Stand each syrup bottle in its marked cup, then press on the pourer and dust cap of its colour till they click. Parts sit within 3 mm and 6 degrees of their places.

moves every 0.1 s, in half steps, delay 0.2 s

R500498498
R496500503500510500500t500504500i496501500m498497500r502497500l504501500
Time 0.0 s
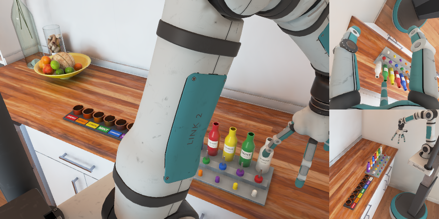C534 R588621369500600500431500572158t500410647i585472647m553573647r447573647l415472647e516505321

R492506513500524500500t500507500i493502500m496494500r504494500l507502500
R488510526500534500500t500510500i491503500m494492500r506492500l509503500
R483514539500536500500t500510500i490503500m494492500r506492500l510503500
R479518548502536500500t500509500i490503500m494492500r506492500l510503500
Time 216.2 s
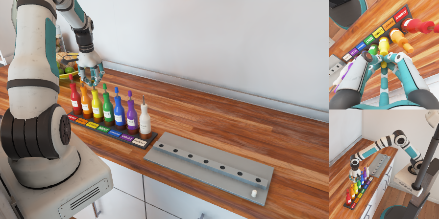C534 R420640507500600500546500589013t500485645i513495644m508512645r492513645l485496645e427525419

R499470496t500495501i507498502m505505502l495498502
R503444495t500498501m503503502r498502501
R512428488r499501501
R525428478i501500501
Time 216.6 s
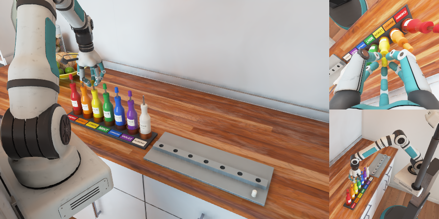C534 R420638507500600500546500589028t500477646i521493645m512518645r487518646l478493645e427524418

R545450465
R564478452
R580500442
R588512437
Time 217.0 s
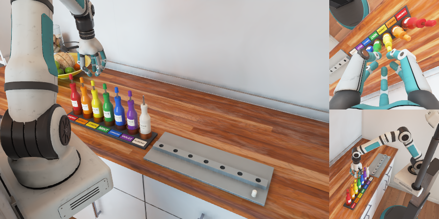C534 R426624503500600500546500589030t500477646i522492647m514519646r486519646l478493647e430518410

R590516434
R588516435
R588516435
R588516435
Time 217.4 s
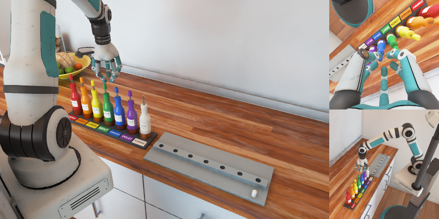C534 R444626490500600500546500589030t500477646i523492647m514519646r486519646l478493647e436512401

R590516434
R590518434
R588520437
R586522437
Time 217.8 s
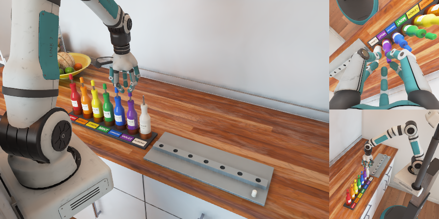C534 R464630476499600500546500589030t500477646i523492647m514519646r486519646l478493647e441510394

R586526437
R586530437
R586532437
R584534437
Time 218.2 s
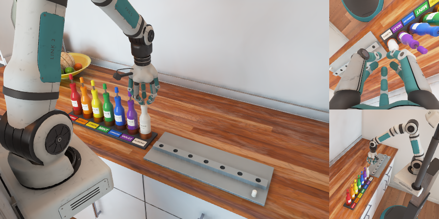C534 R483636462499600500546500589030t500477646i523492647m514519646r486519646l478493647e447509391

R584532437
R584532437
R586534437
R586534437
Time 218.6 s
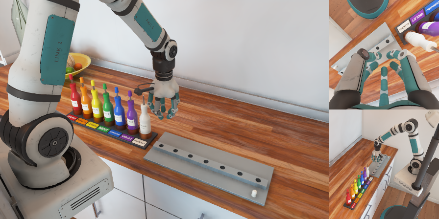C534 R502643449499600500546500589030t500477646i523492647m514519646r486519646l478493647e456511390

R586532437
R584532437
R584534437
R584534437
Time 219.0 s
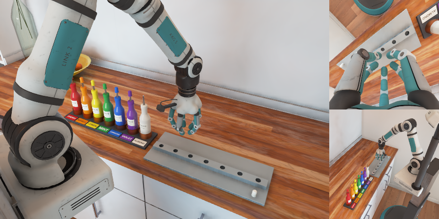C534 R523652433499600500546500589030t500477646i523492647m514519646r486519646l478493647e470516389

R584532439
R584532439
R584534437
R584534437
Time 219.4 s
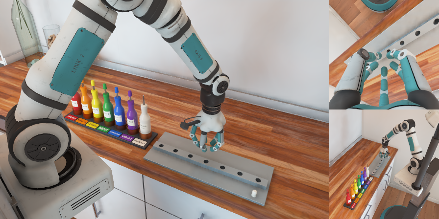C534 R539659422499600500546500589030t500477646i523492647m514519646r486519646l478493647e480521387

R584532439
R584534439
R582538440
R575540445
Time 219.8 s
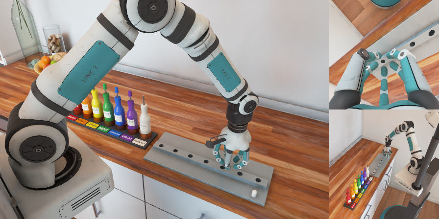C534 R558666408499600500546500589030t500477646i523492647m514519646r486519646l478493647e492530383

R558538457
R538534472
R516518486
hold
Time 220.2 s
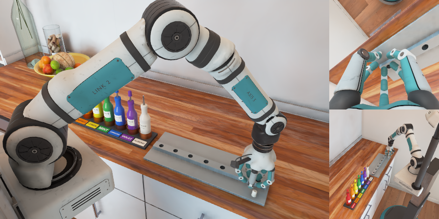C534 R575675396499600500546500589030t500477646i523492647m514519646r486519646l478493647e503542378

hold
R498498500
R498502500
R498514500
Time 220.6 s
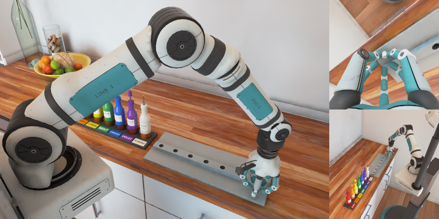C534 R577678394500600500546500589030t500477646i523492647m514519646r486519646l478493647e505545377

R498526500t500502500i498501500m499499500r501498500l502501500
R498532500t500505500i494502500m497496500r503496500l505502500
R498530500t500508500i491503500m495493500r505493500l509503500
R498526498t500510500i489504500m493491500r506491500l510503500
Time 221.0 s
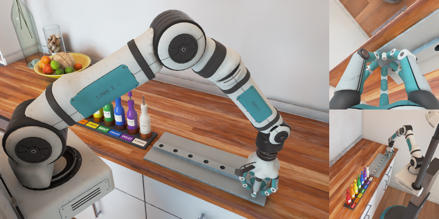C534 R577682395500600500546500589029t500478646i522492647m513518647r487519647l479493647e507548378

R498516498t500503499i495502498m497496498r503496498l505502498
R498508498t500509495i487505492m492489492r508489492l513504492
Rt500515491i480507486m488483486r512483486l520506486
Rt500517490i477508484m487481485r514481485l523507484
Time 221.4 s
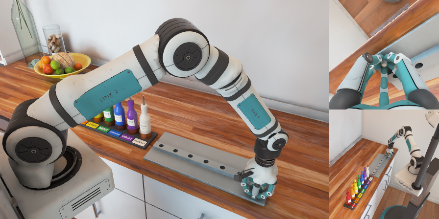C534 R577687395500600500546500589013t500485646i513495647m508512646r492512646l487496646e509551378

R498498500r512481486l522507485
hold
Rm488481486
R496498501
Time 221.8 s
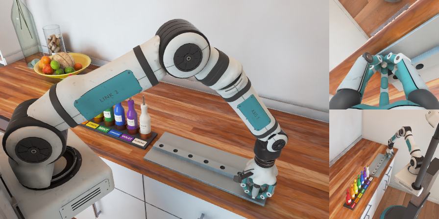C534 R577688395500600500546500589009t500487645i512496645m507511645r493511645l488496645e509551378

hold
hold
R498494500
R496474503
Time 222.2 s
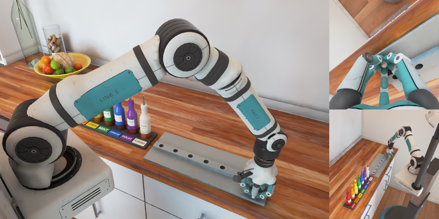C534 R577688395500600500546500589009t500487645i511496645m507511645r493511645l488496645e508551378

R491450505
R476434516
R460430530t500516490i479507485m489481485r511481486
R442438545
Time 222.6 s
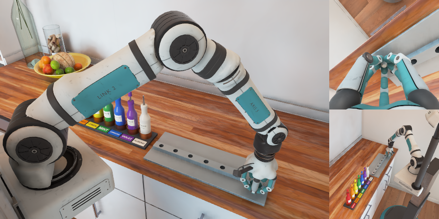C534 R576681396500600500546500589009t500487645i511496645m507511645r493511645l488496645e506547378

R429450555
R422458560
R422460560
R424462560
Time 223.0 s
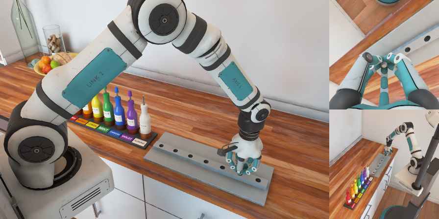C534 R563668407500600500546500589009t500487645i511496645m507510645r493510645l488496645e496534382

R424462560m490480485r510481486
R422462560
R422460560
R424460560
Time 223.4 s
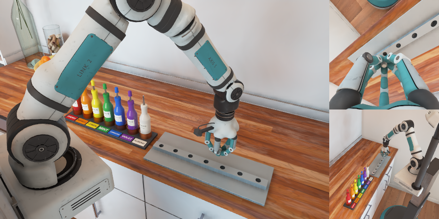C534 R546660421501600500546500589009t500487645i511496645m507510645r493510645l488496645e484525387

R424462560
R423462558
R423460558
R423462558
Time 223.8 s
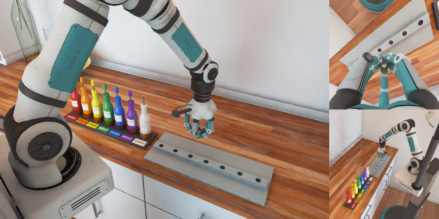C534 R529652434501600500546500589009t500487645i511496645m507510645r493510645l488496645e473518390

R424462560
R423462558
R423460558
R423460558t500517489r509480486
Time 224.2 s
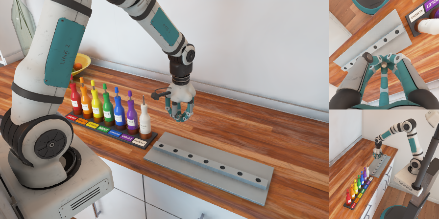C534 R512643448501600500546500589009t500487645i511496645m507510645r493510645l488496645e462514391

R426460559
R425462557
R425464557
R431470552
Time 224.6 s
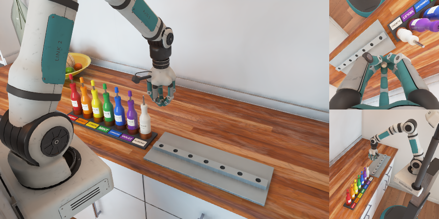C534 R495635462501600500546500589009t500487645i511496645m507510645r493510645l488496645e453511393

R438482545
R453502535
R469520523
R485516510
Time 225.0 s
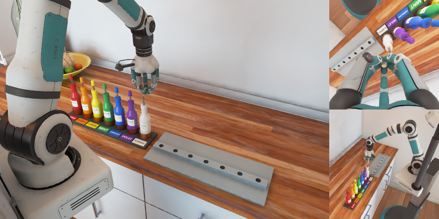C534 R481630474500600500546500589009t500487645i511496645m507510645r493510645l488496645e447511395

Ri479508486m491480486l521508486
hold
hold
hold
